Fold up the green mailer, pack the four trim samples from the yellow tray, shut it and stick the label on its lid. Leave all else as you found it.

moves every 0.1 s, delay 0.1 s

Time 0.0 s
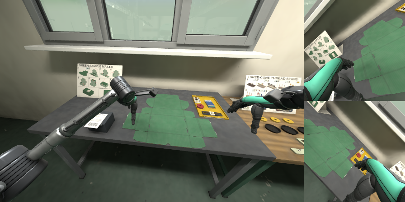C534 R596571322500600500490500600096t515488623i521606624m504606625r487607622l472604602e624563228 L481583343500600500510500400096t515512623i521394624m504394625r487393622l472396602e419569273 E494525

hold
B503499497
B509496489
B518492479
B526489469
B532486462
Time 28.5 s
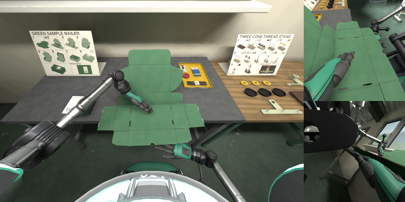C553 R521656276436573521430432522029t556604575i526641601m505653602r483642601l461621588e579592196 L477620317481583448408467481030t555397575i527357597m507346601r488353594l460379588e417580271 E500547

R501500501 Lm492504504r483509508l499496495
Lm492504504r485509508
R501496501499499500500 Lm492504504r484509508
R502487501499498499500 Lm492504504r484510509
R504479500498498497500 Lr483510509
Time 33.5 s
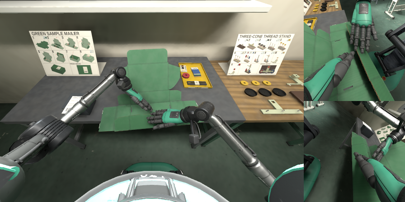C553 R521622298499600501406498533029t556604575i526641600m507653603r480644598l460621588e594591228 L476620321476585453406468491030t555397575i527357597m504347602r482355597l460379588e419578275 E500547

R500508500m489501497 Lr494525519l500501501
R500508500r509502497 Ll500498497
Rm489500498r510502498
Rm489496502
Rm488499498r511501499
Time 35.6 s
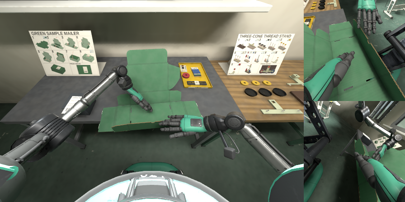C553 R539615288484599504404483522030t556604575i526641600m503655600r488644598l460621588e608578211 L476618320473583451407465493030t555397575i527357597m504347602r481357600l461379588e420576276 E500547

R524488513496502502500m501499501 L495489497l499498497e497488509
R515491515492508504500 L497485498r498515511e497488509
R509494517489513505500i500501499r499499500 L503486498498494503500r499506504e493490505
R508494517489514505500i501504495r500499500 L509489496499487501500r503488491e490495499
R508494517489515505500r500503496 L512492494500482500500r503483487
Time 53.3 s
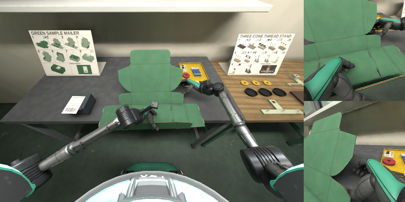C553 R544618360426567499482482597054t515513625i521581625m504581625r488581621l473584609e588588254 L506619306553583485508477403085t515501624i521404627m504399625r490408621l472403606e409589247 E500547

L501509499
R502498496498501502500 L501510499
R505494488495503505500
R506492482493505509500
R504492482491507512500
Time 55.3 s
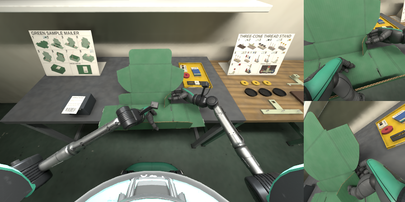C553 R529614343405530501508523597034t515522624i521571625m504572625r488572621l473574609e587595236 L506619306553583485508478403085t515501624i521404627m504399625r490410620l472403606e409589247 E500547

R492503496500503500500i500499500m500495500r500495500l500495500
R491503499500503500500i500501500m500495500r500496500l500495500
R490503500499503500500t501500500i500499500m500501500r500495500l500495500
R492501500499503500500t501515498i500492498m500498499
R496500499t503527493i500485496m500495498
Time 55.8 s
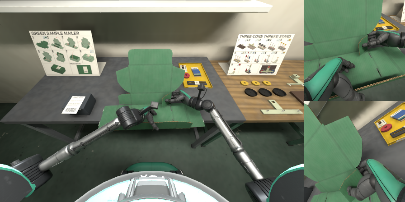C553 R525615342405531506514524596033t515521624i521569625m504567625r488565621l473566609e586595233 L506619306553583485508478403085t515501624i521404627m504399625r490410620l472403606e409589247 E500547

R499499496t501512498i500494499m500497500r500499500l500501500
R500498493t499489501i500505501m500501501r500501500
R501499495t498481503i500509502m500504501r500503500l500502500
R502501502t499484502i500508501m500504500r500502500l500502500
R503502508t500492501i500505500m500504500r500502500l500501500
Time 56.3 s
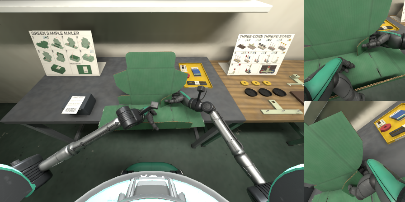C553 R524614340405531507515523596031t514522623i521569625m504566625r488567622l473569609e586596230 L506619306553583485508478403085t515501624i521404627m504399625r490410620l472403606e409589247 E500547

R504502511t500495500i500504500m500504500r500503500l500502500
R504502511t500490500i500510500m500513500r500511500l500512500
R505502511t501489500r500511500
R505500511t501490500r500511500l500510500
R505500511t501494500l500505500
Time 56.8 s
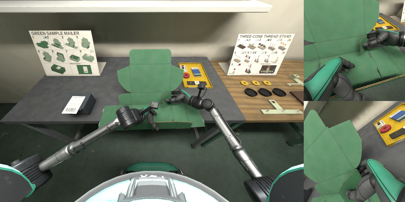C553 R526615344405531507514524596056t515509624i521580625m504580625r488578622l473580610e586595234 L506619306553583485508478403085t515501624i521404627m504399625r490410620l472403606e409589247 E500547

R509500510
R517500509500499500500t501500500
R525500507501498500500t500502500
R527499504503498499500t500504500
R525499501506498498500t499504500
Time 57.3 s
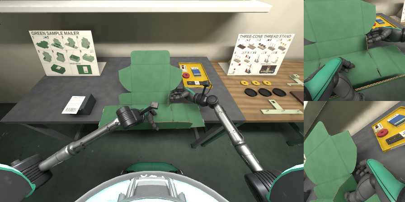C553 R534615348405531505513523597061t516505624i521581625m504581625r487582622l473584610e587594238 L506619306553583485508478403085t515501624i521404627m504399625r490410620l472403606e409589247 E500547

R522496500510496496500t499504500
R520495501513495496500t500504500
R520494501514495495500t500504500
R516496500511496496500
hold
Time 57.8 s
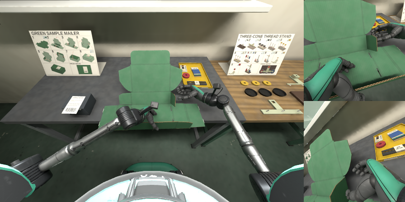C553 R544612348407537505507503600055t515511624i521581625m504581625r487582622l473584610e589593237 L506619306553583485508478403085t515501624i521404627m504399625r490410620l472403606e409589247 E500547

R502500501
hold
hold
R504501491500499499500
R508502479500499498500
R514503464500498497500
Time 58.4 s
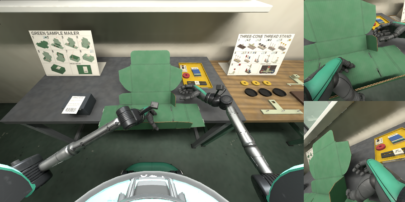C553 R547612345408538505505500600054t515512624i521581625m504581625r487582622l473584610e590593236 L506619306553583485508478403085t515501624i521404627m504399625r490410620l472403606e409589247 E500547

R516503455500498497500
R519503450500497496500
R519503447500497495500
R520503447500496495500
R519504446500496496500
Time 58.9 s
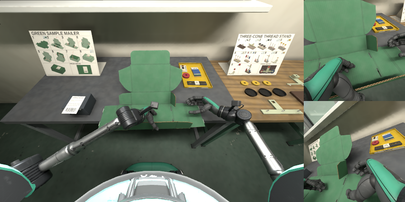C553 R555614321411545502502500600054t515512624i521581625m504581625r487582622l473584610e596589215 L506619306553583485508478403085t515501624i521404627m504399625r490410620l472403606e409589247 E500547

R516504446500497497500
R510503444500498497500
R501502443500498499500
R493502445
R482502457500499502500
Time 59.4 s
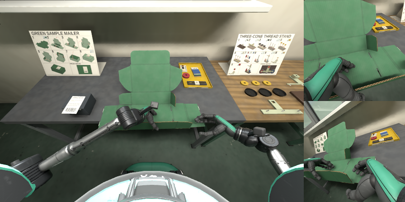C553 R560615293414550500499499600054t515512624i521581625m504581625r487582622l473584610e594581190 L506619307553583485508478403085t515501624i521404627m504399625r490410620l472403606e409589247 E500547

R474501471500499503500
R472501486
R477501497499499503500
R488501512499500503500
R496500525500500504500
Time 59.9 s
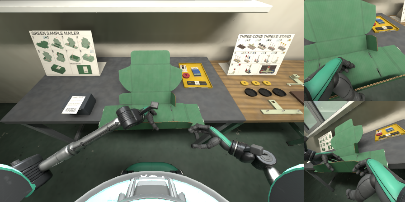C553 R548615284411546499498499600054t515512624i521581625m504581625r487582622l473584610e585578179 L507619307553583485508478403085t515501624i521404627m504399625r491409620l472403606e409589247 E500547

R498501531500500506500
R495502531500500508500
R489503528499500509500
R483502524499500509500
R477502518500501507500m500502500e495512516
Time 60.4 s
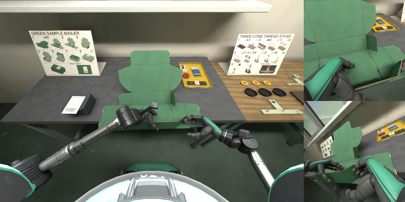C553 R545616297407536498498499600054t515512624i521581625m504580625r487582622l473584610e586585190 L506619307553583486508478403085t515501624i521404627m504399625r490410620l472403606e409589247 E500547

R473501513500501504500e494508510
R471500506
R471500500i500503500
R476500494500498500500m500499500
R483499491500496500500i500502500
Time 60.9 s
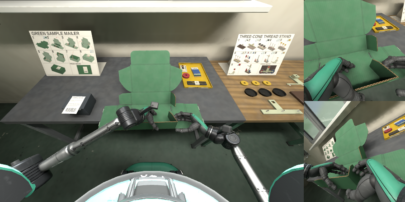C553 R531616300405531498498499600055t515512624i521582625m504582625r487582622l473584610e583589194 L506619306553583486508478403085t515501624i521404627m504399625r491409620l472403606e409589247 E500547

R487498489500495500500
R489499488500495500500
R490500488500495500500
R492500488500495500500i501499500
R495500492500496500500i501498500
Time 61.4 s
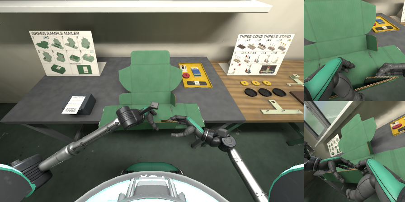C553 R525615294405531491490499600055t515512624i521583625m504581625r487582622l473584610e583589193 L506619306553583486508478403085t515501624i521404627m504399625r491409620l472403606e409589247 E500547

Ri501498501
Ri500496501
Ri500495501
Ri500494500
R502501503499500500500t500493501i500502500m500505501r500507500l500507499
R508501508499501500500t500487501i500509500m500512501r500512500l500512497
R516501510500502500500t500483501i500514500m500519500r500517500l500514495
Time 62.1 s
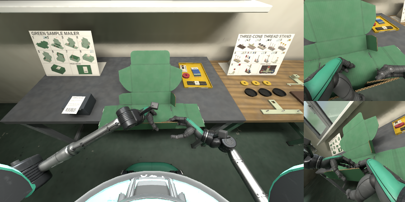C553 R525615293405531489488499599058t515511624i521584626m504584625r487583622l473586610e584588192 L506620306553583486508478403087t514503624i521404627m504399625r490409620l472403606e409589247 E500547

R521501509500502500500t500483498i500521496m500518499r500517500l500512495
R523501504500504500500t500488498i500518495m500512499r500510500l499510495
R523501500500507500500i500508498r500507499
R525501500504508500500i500500501
R528499505510507499500i500496502
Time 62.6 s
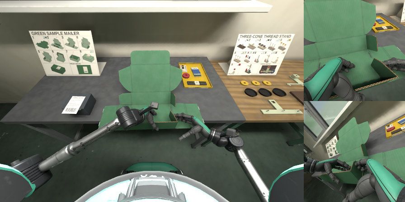C553 R535615295405531495495499600096t515489623i521610622m504606625r487605622l472604602e584587191 L506619306553583486508478403085t515502624i521404627m504400625r491410620l472403606e409589247 E500547

R530499510515506498500
R531498512518506498500
R531498512519506498500
R531499511518506498500
R530499511518506498500
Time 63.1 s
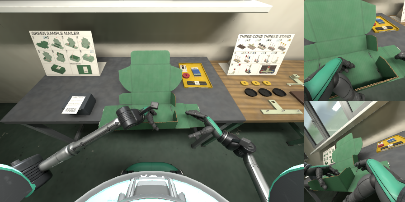C553 R550615300407533514506474596096t515488623i521606624m504607625r487607621l472605602e577590191 L506619306553583486508478403085t515502624i521404627m504399625r491409620l472403606e409589247 E500547

R528501510518506498500e492509512
R524504506518506497500e496506509
R520508501517507497500e497504505
R516511498517507497500e496503503
R515513497517508497500e493504506
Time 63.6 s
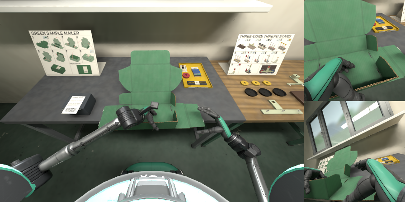C553 R563615303411530534513445583096t515488623i521606624m504607625r487607621l472605602e573593195 L506619306553583486508478403085t515502624i521404627m504399625r491409620l472403606e409589247 E500547

R515513497517507496500e490506509
R515513496517507496500
R512511503515506497500
R506506516510504498500
R500502525505502499500
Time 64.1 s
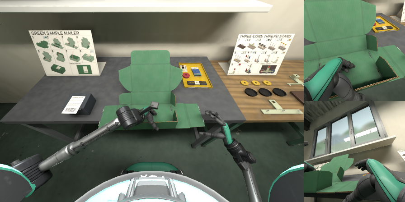C553 R571621303418521554518422559096t515488623i521606624m504607625r487607621l472605602e568597203 L506619306553583486508478403085t515502624i521404627m504399625r491409620l472403606e409589247 E500547

R497500525
R498499517
R499499509
hold
hold
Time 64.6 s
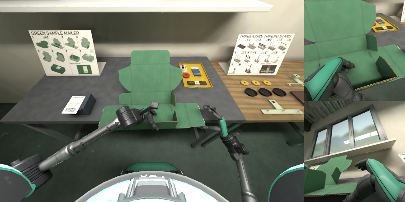C553 R570621311419521555518420557096t515487623i521606624m504607625r487607621l472605602e569599208 L506619306553583486508478403085t515502624i521404627m504399625r491409620l472403606e409589247 E500547

hold
R498490503
R497480505
R497474512497499503500t499502500
R499476520493498506500e510498501
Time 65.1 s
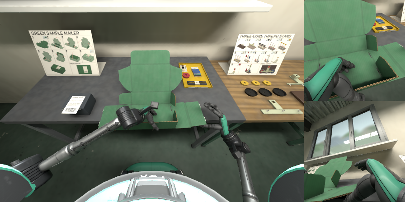C553 R569616312419521555518420557096t515487623i521606624m504607625r487607621l472605602e568599207 L506619306553583486508478403085t515501624i521404627m504399625r491409620l472403606e409589247 E500547

R500481528489497509500e516499508
R501485531486497511500
R499491528484497511500
R496496523483496510500
R494500520483496510500t501501500
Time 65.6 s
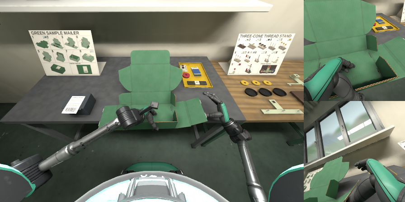C553 R568608325412517544527441576096t514488622i521606624m504607625r487607621l472605602e577598211 L506619306553583486508478403085t515501624i521404627m504399625r491409620l472403606e409589247 E500547

R494501520483496510500t502501500
R494501520483496509500
R494500520483496509500t503502501
R493501519482496509500t503503501
R492501519482496509500t503504501
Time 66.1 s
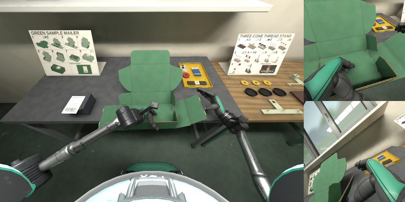C553 R565608333407513534528467590096t514488622i521606624m504607625r487607621l472605602e584596216 L506619306553583486508478403085t515501624i521404627m504399625r491409620l472403606e409589247 E500547

R490502519482496507500e525489515
R487502519482495504500e527486518
R484502519481494502500
R483502519481493502500
R483502518481493501500
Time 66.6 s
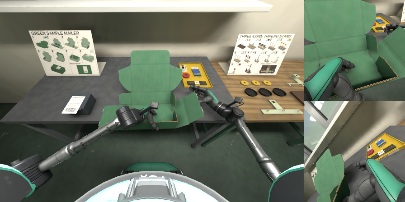C553 R559608342403513521521499598096t516491623i521606624m504607625r487607621l472605602e595591225 L506619306553583486508478403085t515501624i521404627m504399625r491409620l472403606e409589247 E500547

R483502517482493501500
R481502515483491500500
R479503513484489500500
R478502510486487499500
R477501508488485499500t501501500
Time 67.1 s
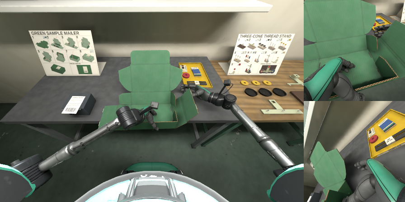C553 R548609349401514497502530595096t516491623i521606624m504607625r487607621l472605602e602582244 L506619306553583486508478403085t515501624i521404627m504399625r491409620l472403606e409589247 E500547

R476500506491483498500
R477500504493483498500
R481499502495486498500
R485499501497490499500t500501500
R487499501499492499500
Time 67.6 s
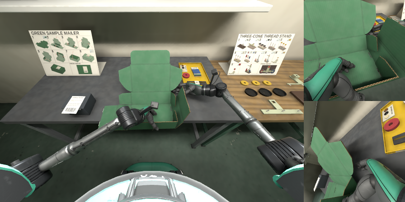C553 R539609349405514472480541589096t516491623i521606624m504607625r487607621l472605602e598580257 L506619306553583486508478403085t515501624i521404627m504400625r491410620l472403606e409589247 E500547

R487499499499493499500
R487497491500496501500
R488497482501499504500t500501501e507504484
R491498474503501506500e512507473
R493498472505502506500t499500500
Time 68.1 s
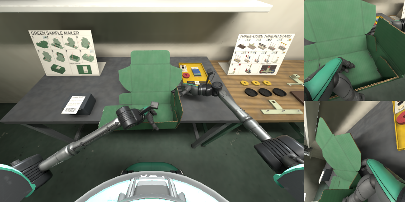C553 R533607344407511465472540587096t516492623i521606624m504607625r487607621l472605602e597580258 L506619306553583486508478403085t515502624i521404627m504400625r491410620l472403606e409589247 E500547

R496498471506504505500
R497496471506504505500
R498497473505504504500
R499498478504503503500i499499500
R498500486502502501500
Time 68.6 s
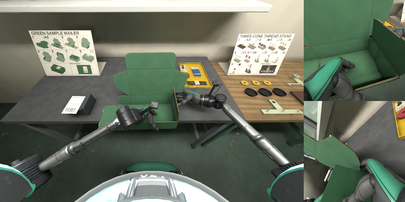C553 R531606330404507472475529592096t516492623i521606624m504607625r487608621l472605602e602583242 L506619306553583486508478403085t515502624i521404627m504399625r491410620l472403606e409589247 E500547

R498500494m500499500r500498501
Ri500501500r500497501l500498501
Rr500496502
Rm500498501r501495502l500497502
Rl500498501
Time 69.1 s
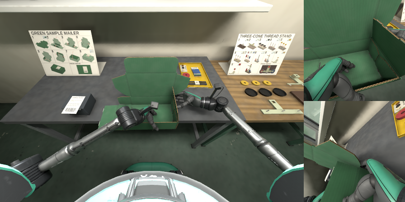C553 R531605328404508473476527593096t516493623i521606624m504607625r487609621l472606601e603583237 L506619306553583486508478403086t514502624i521404627m504400625r490410620l472403606e409589247 E500547

Rm500498501r501495502
Rr500495501l500496502
Rr500495501
Rr500495501
Rm500500499
hold
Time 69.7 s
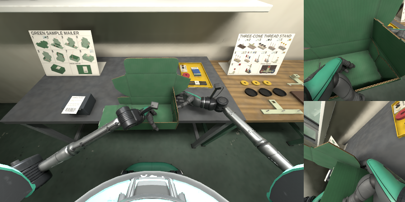C553 R531605328404508473476527593096t516491623i521606624m504605625r487607622l472604602e603583237 L506619306553583485508478403086t514503624i521404627m504400625r490411620l472403606e409589247 E500547

Rl499499501
Rm500501500r501496501
hold
Rr501495501
Rl499497502
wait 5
Rl500496502
hold
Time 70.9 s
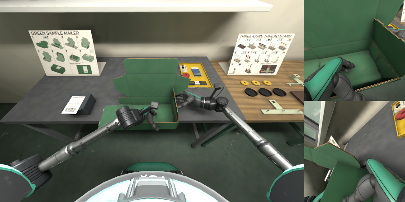C553 R531605328404508473476527593096t516492623i521606624m504607625r487607621l471605602e603583237 L506619306553583485508478403086t514503624i521404627m504400625r491411620l472403606e409589247 E500547

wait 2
Rl500497502
hold
Rl500496502
Rr501495502l500495503
hold
R496501501501504501500l500494503
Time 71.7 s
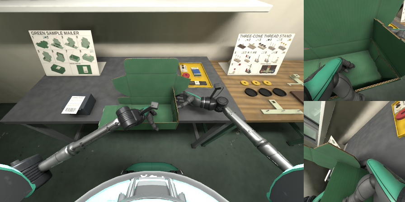C553 R531605328404508473476527593096t516492623i521606624m504607625r487607622l472605602e603583237 L506619306553583485508478403086t514503624i521404627m504400625r491411620l472403606e409589247 E500547

R494502503503510501500l500495503
R492503503506512500500r501497501
R491504503508511499500l501497502
R490506504510510497500r500503499l501499500
R490509505511508497500r499504498l501501499
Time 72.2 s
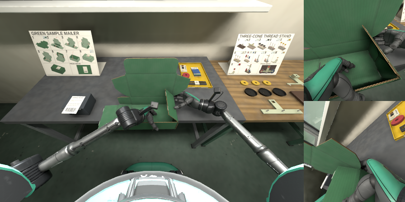C553 R529606330401510486488519597096t516489622i521606624m504607625r489603623l472600604e602586233 L506619306553583486508478403086t514502624i521404627m504400625r490410620l472403606e409589247 E500547

R493508504509506497500t496504501l500504498
Rl499504498
R499503503t493504501
Rt492505501
Rt491505500 L501509499
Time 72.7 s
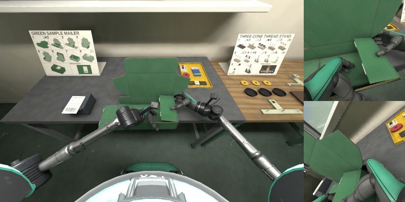C553 R527608331401514495496509600096t520488622i521606624m504607625r488607621l472603603e599588229 L506619306553583485508478403086t514502624i521404627m504400625r490410620l472403606e409589247 E500547

hold
Rt490505500
Ri501499500
Rt489505500
hold
